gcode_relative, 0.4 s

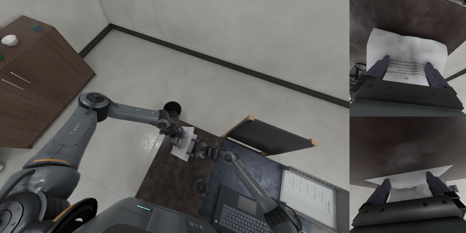R 344 -75 779, 13 69 -71, -98 18 0, 94. L 366 10 846, -4 -39 -92, 100 -10 0, 94. Base. Head 15 69. Camera 214 14 1656, 35 9 -93, 26 -97 0

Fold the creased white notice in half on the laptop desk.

T1 G91 G1 X0.0 Y0.0 Z0.0 A0.0 B0.0 C0.0 S94.0
T2 G91 G1 X-0.9 Y-12.7 Z-20.0 A0.0 B-0.1 C0.3 S93.6
